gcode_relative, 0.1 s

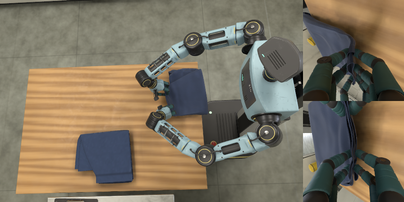R 483 -101 860, -51 2 -86, 86 8 -50, 1, tips 18 -7 132, 19 10 131, -19 7 132, -19 -10 133. L 466 10 860, -38 -47 -80, 88 8 -47, 1, tips 18 5 132, 19 -13 133, -19 -12 133, -19 6 131. Base. Camera 508 443 2420, 4 -30 -95, -100 3 -5

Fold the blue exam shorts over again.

T1 G91 G1 X0.3 Y-0.2 Z-0.5 A0.0 B0.0 C0.0 S0.0
T2 G91 G1 X0.0 Y0.0 Z0.0 A0.0 B0.0 C0.0 S0.0
